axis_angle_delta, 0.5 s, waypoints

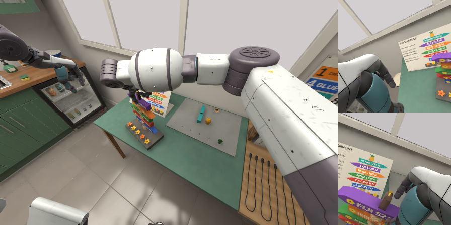R 603 282 340, 11 11 -99, 83 -55 3, 34, tips 21 20 153, 22 95 155, 9 55 93. L 510 568 443, 1 0 -100, -98 -17 0, 26, tips 22 -26 153, 22 -90 155, 9 -54 92. Base. Head 12 46. Camera 133 18 751, 68 15 -71, 22 -98 0

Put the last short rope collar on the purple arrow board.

right position: 2.3 -7.6 1.6; rotation: 0.41 -0.30 -0.86 2.7; gripper: 3.4; thumb: 0.0 0.0 0.0; middle: 0.0 0.0 0.0
left position: 0.0 -0.1 0.0; gripper: 2.6; thumb: 0.1 0.0 0.0; index: 0.0 0.1 0.0; middle: 0.0 0.1 -0.1
base: 0.0 0.0 0.0
head: -0.1 0.0
